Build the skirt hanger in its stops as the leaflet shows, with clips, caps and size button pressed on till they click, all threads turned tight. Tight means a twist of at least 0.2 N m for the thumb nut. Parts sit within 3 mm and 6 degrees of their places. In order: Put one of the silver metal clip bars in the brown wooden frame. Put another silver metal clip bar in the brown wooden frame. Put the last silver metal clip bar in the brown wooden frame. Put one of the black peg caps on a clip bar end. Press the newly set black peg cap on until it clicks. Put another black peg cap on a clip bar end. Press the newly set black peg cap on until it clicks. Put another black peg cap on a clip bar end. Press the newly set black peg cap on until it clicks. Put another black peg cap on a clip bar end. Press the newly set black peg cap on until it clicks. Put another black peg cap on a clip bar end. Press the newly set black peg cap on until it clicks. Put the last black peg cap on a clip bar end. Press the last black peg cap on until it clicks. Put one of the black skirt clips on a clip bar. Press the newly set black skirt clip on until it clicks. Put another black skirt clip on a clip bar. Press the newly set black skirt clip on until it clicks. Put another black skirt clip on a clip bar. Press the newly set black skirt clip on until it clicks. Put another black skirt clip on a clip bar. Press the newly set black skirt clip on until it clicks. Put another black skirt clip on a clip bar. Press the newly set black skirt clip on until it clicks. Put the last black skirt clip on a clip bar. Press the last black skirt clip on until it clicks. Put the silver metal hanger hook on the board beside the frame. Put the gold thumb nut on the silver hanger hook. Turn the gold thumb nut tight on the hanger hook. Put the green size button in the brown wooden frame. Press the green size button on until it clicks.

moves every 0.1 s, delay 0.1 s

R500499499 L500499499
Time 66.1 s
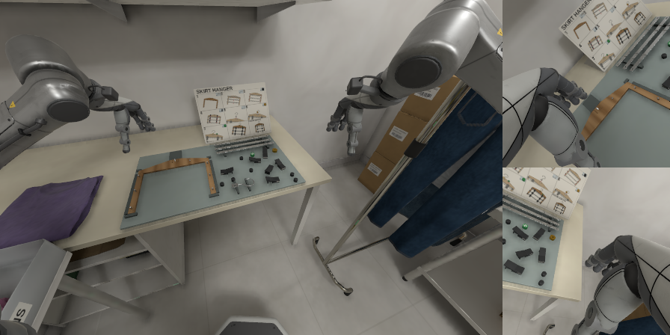C542 R561560350500600500503500600104t509490633i525612635m507613635r489613631e635543295 L415567361500600500497500400104t509510633i525388635m506387635r489387631e357561284 E502541

hold
Rr500489501
Rr499455493
Ri501500500r499437468
Rr500446443
Rr501475449
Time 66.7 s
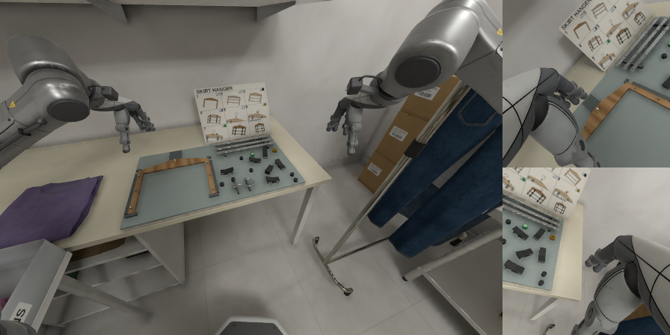C542 R561560350500600500503500600104t509490633i525612635m507613635r488568623e635543295 L415567361500600500497500400104t509510633i525388635m506387635r489387631e357561284 E502541

Rr501495472
hold
hold
hold
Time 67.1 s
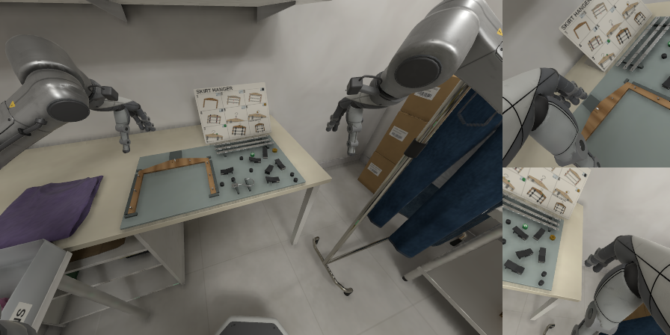C542 R561560350500600500503500600104t509490633i526612635m507613635r489543572e635543295 L415567361500600500497500400104t509510633i525388635m506387635r489387631e357561284 E502541

R501500499 L501497499
Re501499500 L501495499e501497502
L500493498e500494500
Re501497499 L500491498e501493501
R500500498e501497499 L500490499e501492502
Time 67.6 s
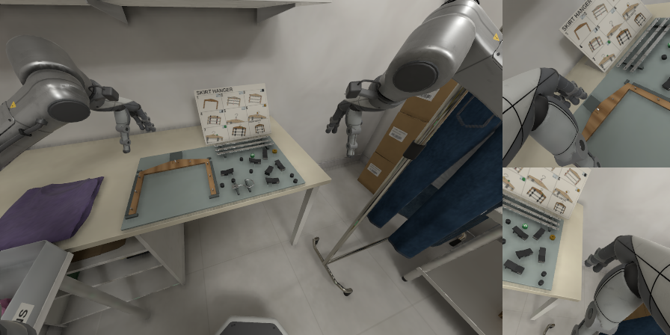C542 R561562349500600500503500600104t509490633i526612635m507613635r489543572e635544294 L415567361500600500497500400104t509510633i525388635m506387635r489387631e357561283 E502541

Re501495499 L500488499e501489502
Re502495499 L501486499e501488502
Re502493498 L501484499e501486502
Re502493498 L500483499e501485501
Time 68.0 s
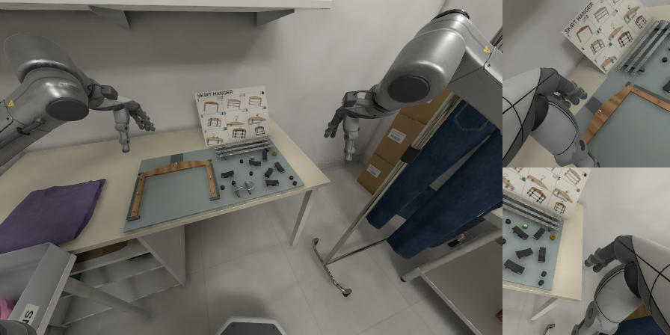C542 R561567349500600500503500600104t509490633i526612635m507613635r489543572e636546294 L415567361500600500497500400104t509510633i525388635m506387635r489387631e357560284 E502541

Re502493498 L500482498e501485502
Re502492498 L500481499e501483502
Re502493498 L500480499e501483502
Re502492498 L500478499e501481502
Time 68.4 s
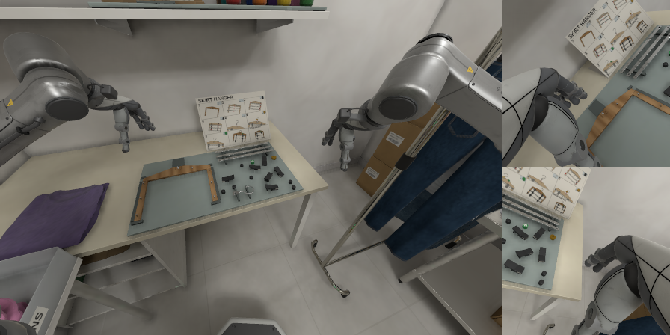C542 R561574349500600500503500600104t509490633i526612635m507613635r489543572e637550292 L415566361500600500497500400104t509510633i525388635m506387635r489387631e357560284 E502541

R500500499e501492498 L501478498e502481503
Re501492498 L501477498e502480503
Re502490497 L500476499e501479502
Re501491497 L500478499e501480502
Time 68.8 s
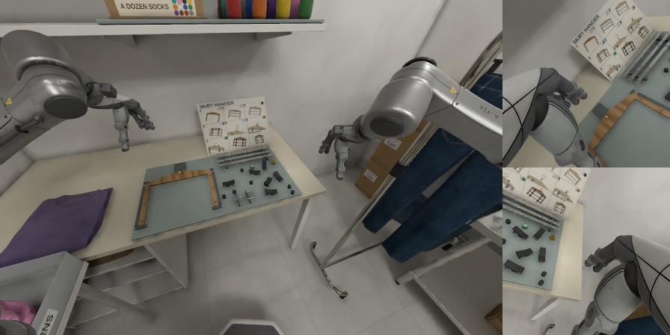C542 R561583349500600500503500600104t509490633i526612635m507613635r489543572e638554291 L415566361500600500497500400104t509510633i525388635m506387635r489387631e357560284 E502541

Re501491497 L500478499e501480502
Re501490497 L500476499e501478502
Re501490497 L500476499e501478502
Re501490497 L501478498e501479502
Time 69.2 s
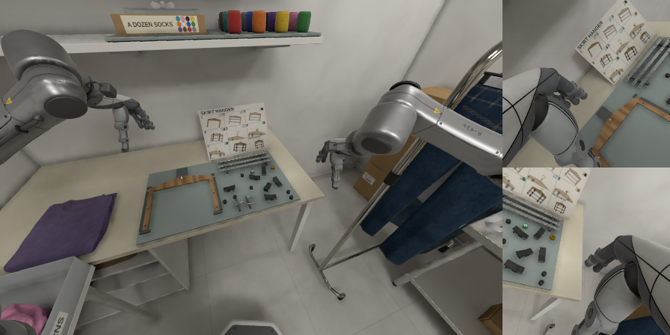C542 R561592349500600500503500600104t509490633i526612635m507613635r489543572e639559289 L415565361500600500497500400104t509510633i525388635m506387635r489387631e357560284 E502541

Re500491497 L501479498e501480502
R501499499e500491497 L500479499e501480502
Re500491497 L500479499e501481502
Re500491497 L500480499e501481502
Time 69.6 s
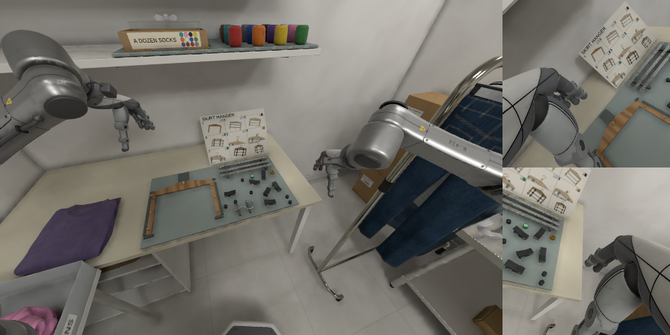C542 R561602349500600500503500600104t509490633i526612635m507613635r489543572e639564288 L415566361500600500497500400104t509510633i525388635m506387635r489387631e357560284 E502541

Re499491498 L500481498e501482501
Re499491498 L500482498e501483501
R500499499e499492498 L501484499e501484501
Re499493498 L501486499e501487502
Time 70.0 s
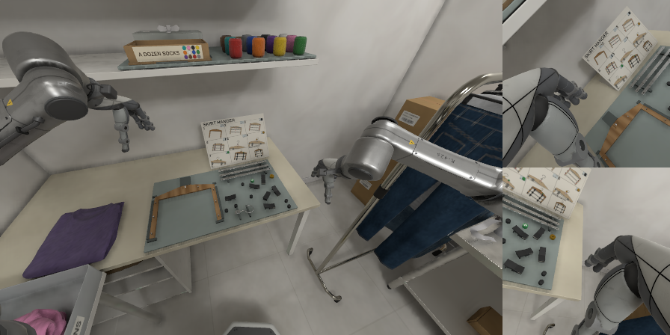C542 R561610349500600500503500600104t509490633i526612635m507613635r489543572e639568286 L415566361500600500497500400104t509510633i525388635m506387635r489387631e357560283 E502541

Re499495499 L500488499e501490502
Re499496499 L500489499e501491502
L500490498e501492502
R500498498e499497500 L500492498e501494502
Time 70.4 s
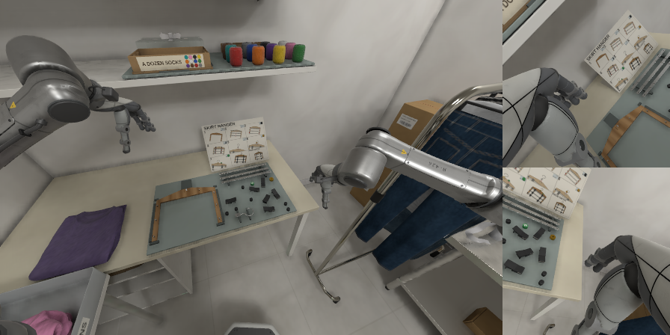C542 R561617349500600500503500600104t509490633i526612635m507613635r489543572e639572286 L415567361500600500497500400104t509510633i525388635m506387635r489387631e357561283 E502541

L500494498e501497502
Le502498503
hold
hold
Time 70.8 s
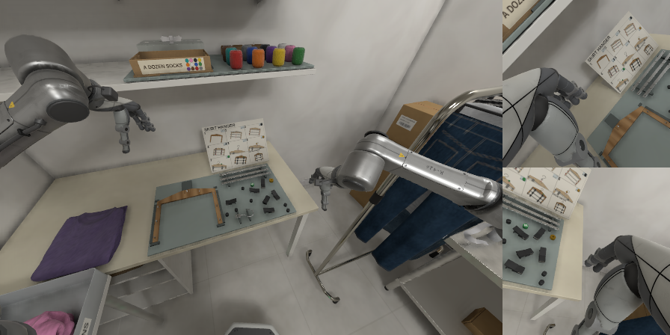C542 R561618349500600500503500600104t509490633i526612635m507613635r489543572e639573285 L415567361500600500497500400104t509510633i525388635m506387635r489387631e357561283 E502541

hold
hold
B501500501
B502500503
B502500506
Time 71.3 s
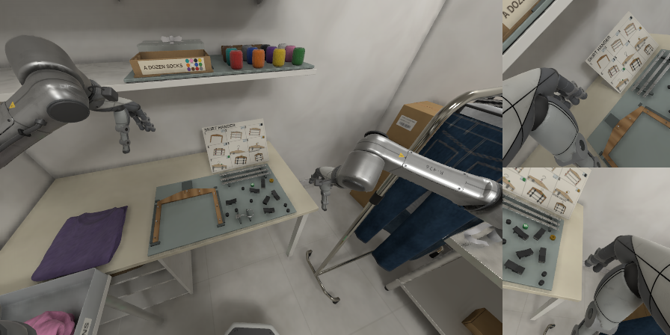C542 R561618349500600500503500600104t509490633i526612635m507613635r489543572e639573285 L415567361500600500497500400104t509510633i525388635m506387635r489387631e357561284 E502541

B503500508
R500499499 L500499499 B504501509
B505501510
L500499499 B505501511
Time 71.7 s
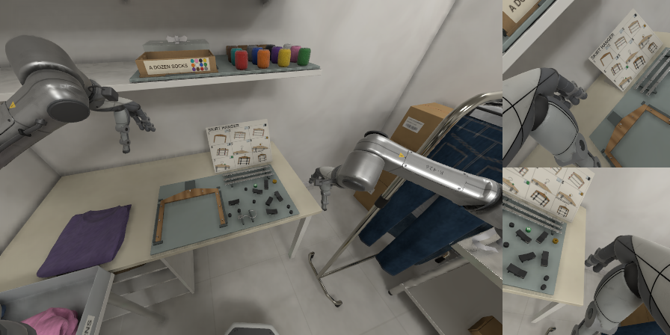C542 R561618349500600500503500600104t509490633i526612635m507613635r489543572e639573285 L415567361500600500497500400104t509510633i525388635m506387635r489387631e357561284 E502541

B506500513
B507501514
B507501515
B507501516
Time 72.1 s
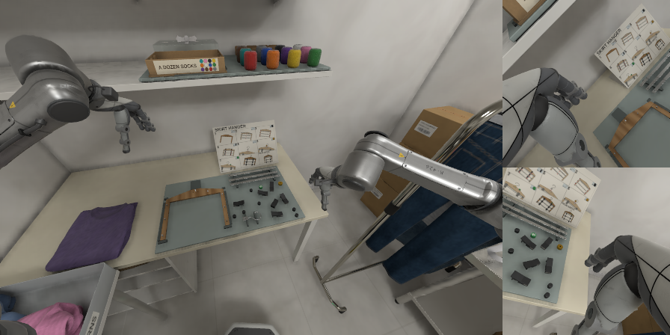C542 R561618349500600500503500600104t509490633i526612635m507613635r489543572e639573284 L415567361500600500497500400104t509510633i525388635m506387635r489387631e357561284 E502541

B508501517
B508501517
B508501518
B508501518
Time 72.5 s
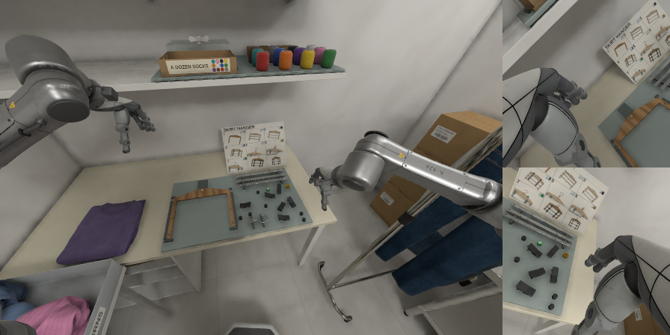C542 R561618349500600500503500600104t509490633i526612635m507613635r489543572e640573284 L415567361500600500497500400104t509510633i525388635m506387635r489387631e357561284 E502541

B508501517
B508501517
B508501516
B507501515
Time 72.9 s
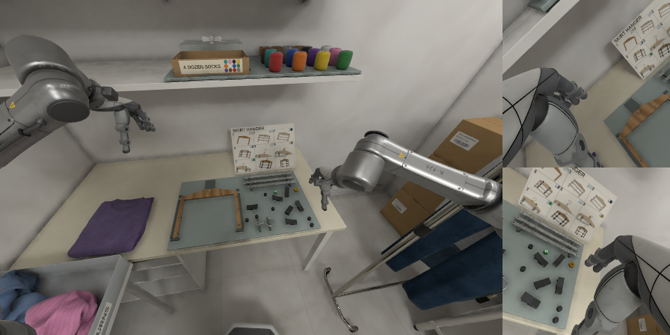C542 R561618349500600500503500600104t509490633i526612635m507613635r489543572e640573284 L415567361500600500497500400104t509510633i525388635m506387635r489387631e357561284 E502541

B507500515
B506500514
B506501512
B505501510
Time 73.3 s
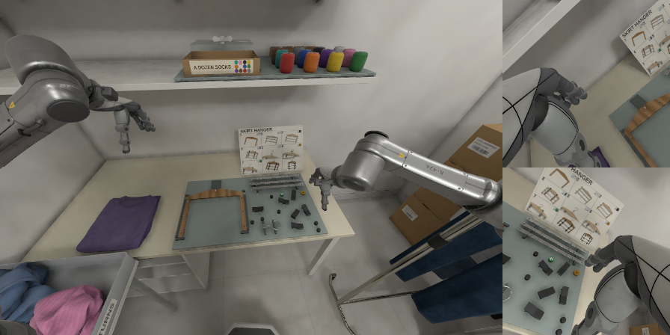C542 R561618349500600500503500600104t509490633i526612635m507613635r489543572e639573284 L415567361500600500497500400104t509510633i525388635m506387635r489387631e357561283 E502541

B504500509
B503500508
B503501506
B502500504
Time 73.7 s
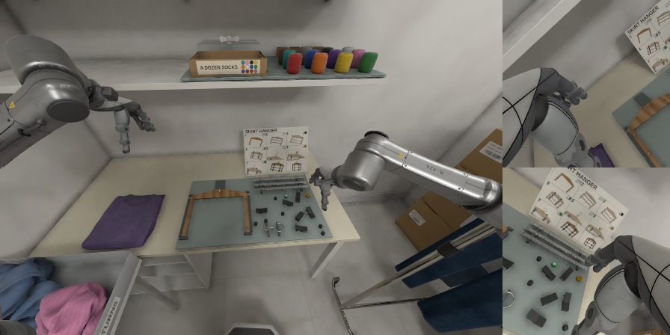C542 R561618349500600500503500600104t509490633i526612635m507613635r489543572e639573285 L415567361500600500497500400104t509510633i525388635m506387635r489387631e357561283 E502541

hold
hold
hold
hold
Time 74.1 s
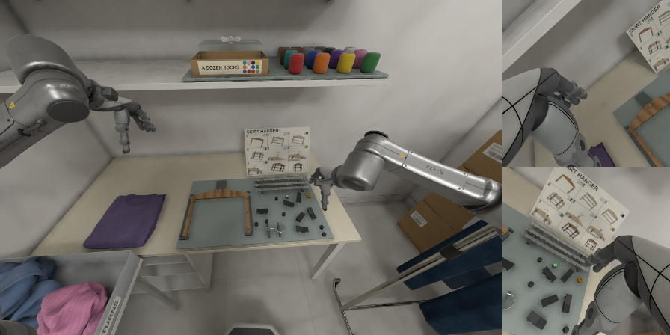C542 R561618349500600500503500600104t509490633i526612635m507613635r489543572e639573285 L415567361500600500497500400104t509510633i525388635m506387635r489387631e357561283 E502541

hold
hold
hold
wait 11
R500508499 L493507493
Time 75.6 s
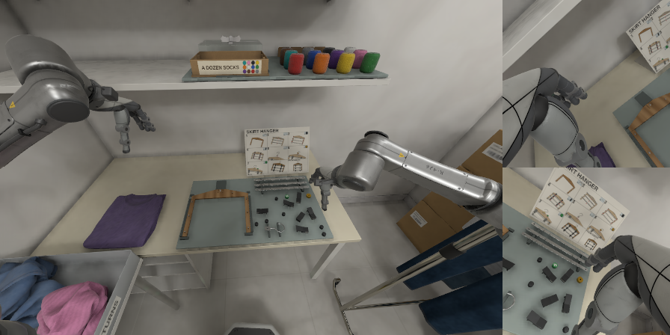C542 R561618349500600500503500600104t509490633i526612635m507613635r489543572e639573285 L415567361500600500497500400104t509510633i525388635m506387635r489387631e357561283 E502541

R500518499 L484516486
R500526498 L476524480
R500531498 L472528477
R500533498 L471530476
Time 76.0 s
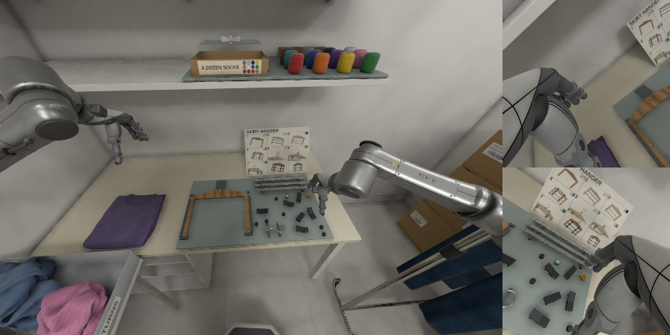C542 R561627349500600499503501600104t509490633i526612635m507613635r489543572e639576284 L408575355500600500497500400104t509510633i525388635m506387635r489387631e352563273 E502541

R500533499 L471530477e490517457
R500529499 L475527480e495521465
R501525499 L479523483
R501519499 L484517486
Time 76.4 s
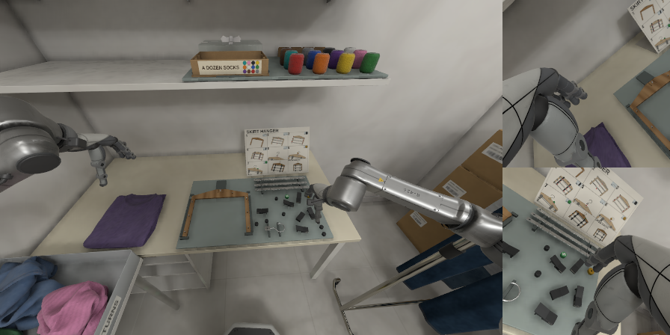C542 R561641349500600500503500600104t509490633i526612635m507613635r489543572e638584282 L396587347501600500496500400104t509510633i525388635m506387635r489387631e348570254 E502541

R501513499 L489512489
R500506499 L494506494
hold
L501499499
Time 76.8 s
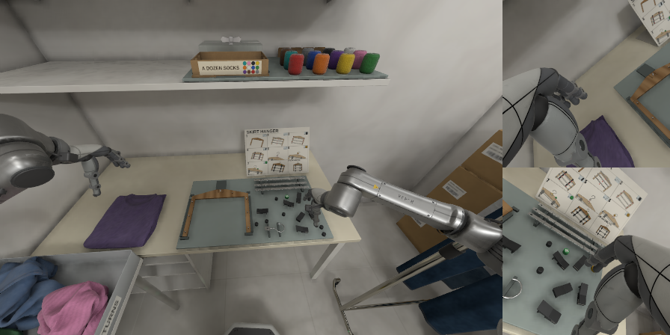C542 R561646350500600500503500600104t509490633i526612635m507613635r489543572e637587281 L391592343500600500497500400104t509510633i525388635m506387635r489387631e348575247 E502541

hold
hold
hold
R501499498 L501498497
R501499498
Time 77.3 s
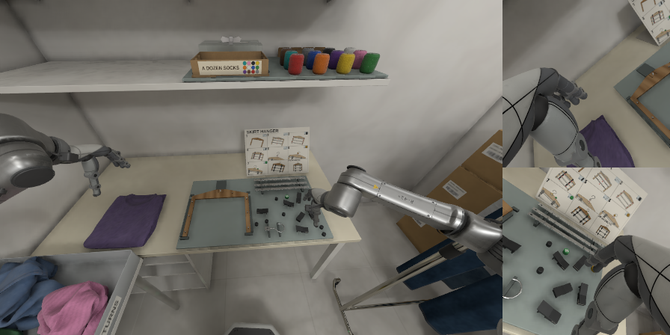C542 R561646349500600500503500600104t509490633i526612635m507613635r489543572e637587281 L392592343500600500497500400104t509510633i525388635m506387635r489387631e348575247 E502541

R501498498
hold
hold
hold
B501500503
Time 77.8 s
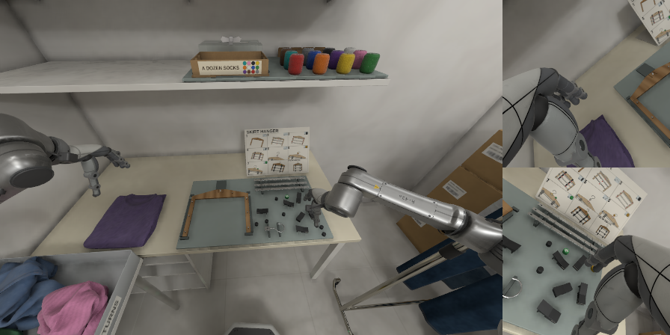C542 R561646349500600500503500600104t509490633i526612635m507613635r489543572e637586281 L392592343500600500497500400104t509510633i525388635m506387635r489387631e348575247 E502541

B506501512
B513502527
B520503541
L499501502 B526504553
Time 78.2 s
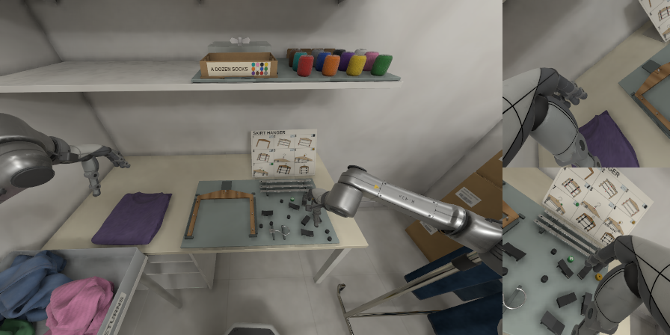C541 R561646350500600500503500600104t509490633i526612635m507613635r489543572e638586279 L391592343500600500497500400104t509510633i525388635m506387635r489387631e348575250 E502541

B530505563
B533506570
B534507572
B534507571
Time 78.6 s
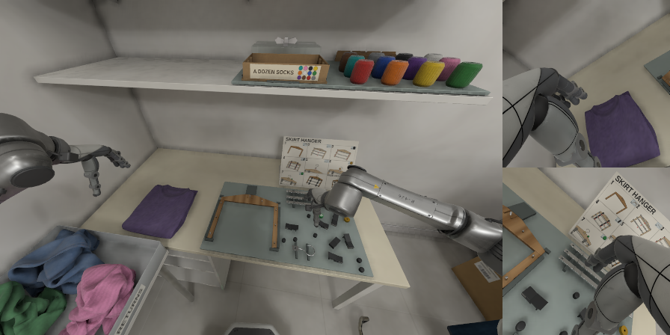C542 R561646349500600500503500600104t509490633i526612635m507613635r489543572e639586275 L392592343500600500497500400104t509510633i525388635m506387635r489387631e349574249 E502541

R500499498 B531506568
B528505561
B524504551
B518503538
